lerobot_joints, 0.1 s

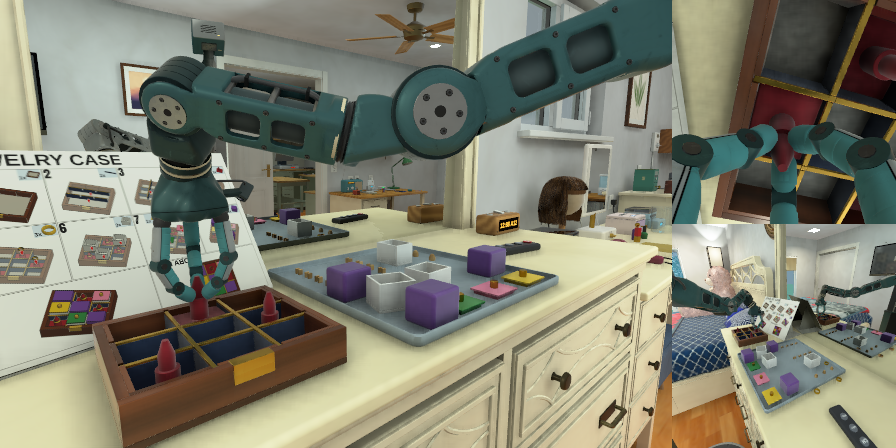R joints -54 60 43 -36 -87 -117, 485 445 80, -1 -2 -100, -97 23 1, 11, tips 0 -14 152, 11 6 152, -13 7 152. Torso joints 742. Base. Camera -12 586 238, 79 -59 -15, -60 -80 -2
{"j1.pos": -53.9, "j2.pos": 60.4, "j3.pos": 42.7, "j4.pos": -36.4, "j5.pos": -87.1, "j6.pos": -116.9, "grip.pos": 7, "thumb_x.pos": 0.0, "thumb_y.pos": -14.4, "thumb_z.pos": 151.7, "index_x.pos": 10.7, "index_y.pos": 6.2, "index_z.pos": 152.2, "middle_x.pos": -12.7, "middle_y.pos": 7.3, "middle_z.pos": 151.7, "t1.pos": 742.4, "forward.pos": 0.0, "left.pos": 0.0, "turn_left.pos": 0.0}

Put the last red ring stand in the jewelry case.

{"j1.pos": -53.9, "j2.pos": 59.9, "j3.pos": 40.8, "j4.pos": -36.5, "j5.pos": -85.2, "j6.pos": -115.5, "grip.pos": 0, "thumb_x.pos": 0.0, "thumb_y.pos": -6.1, "thumb_z.pos": 147.5, "index_x.pos": 0.7, "index_y.pos": -0.8, "index_z.pos": 146.2, "middle_x.pos": -3.7, "middle_y.pos": -0.7, "middle_z.pos": 146.6, "t1.pos": 742.5, "forward.pos": 0.1, "left.pos": 0.0, "turn_left.pos": 0.0}
